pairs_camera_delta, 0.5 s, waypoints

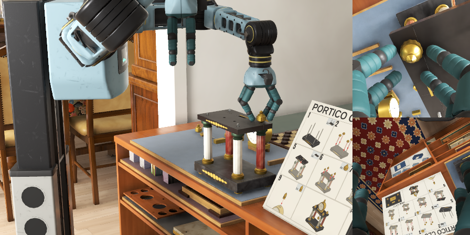R 12 -133 1237, 2 97 25, 1 -25 97, 112, tips 19 -66 131, 19 66 131, -19 66 131, -19 -66 131. L 226 -8 1598, 2 97 25, -99 6 -12, 33, tips 18 25 131, 19 -25 131, -19 -20 130, -19 20 130. Base. Camera 603, -2 -97 -25

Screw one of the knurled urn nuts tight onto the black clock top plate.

R: position x=+0 y=+0 z=+0 index index_x=+0 index_y=+0 index_z=+0 middle middle_x=+0 middle_y=+0 middle_z=+0 | L: position x=-15 y=+4 z=-13 rotation rx=-1.8 ry=-65.7 rz=-17.2 grip=-1 thumb thumb_x=+0 thumb_y=-1 thumb_z=+1 index index_x=+0 index_y=+0 index_z=+0 middle middle_x=+0 middle_y=-3 middle_z=+1 ring ring_x=+0 ring_y=+3 ring_z=+1 | base forward=+0 left=+0 turn_left=+0.0
